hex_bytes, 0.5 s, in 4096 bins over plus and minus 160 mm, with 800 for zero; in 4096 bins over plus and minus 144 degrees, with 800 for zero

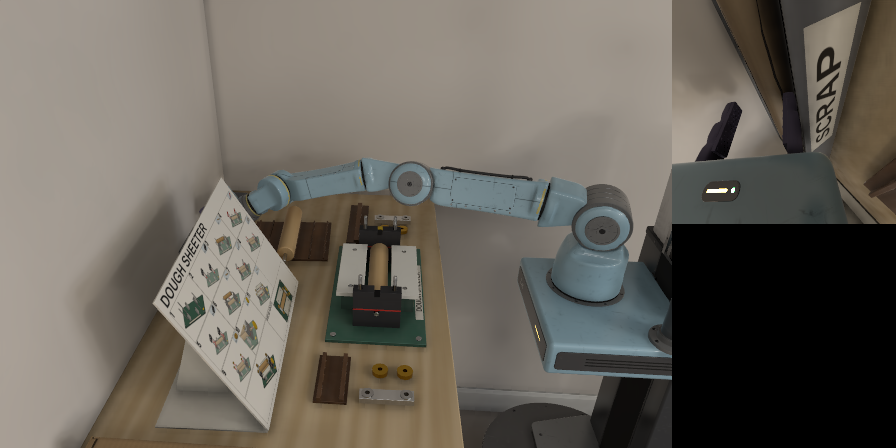R -304 746 1282, -82 56 7, 56 83 -4, 51. Base. Camera 783, 0 50 87, 100 1 0

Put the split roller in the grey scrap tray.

80B75A6B67EC8017FF3E8800800800
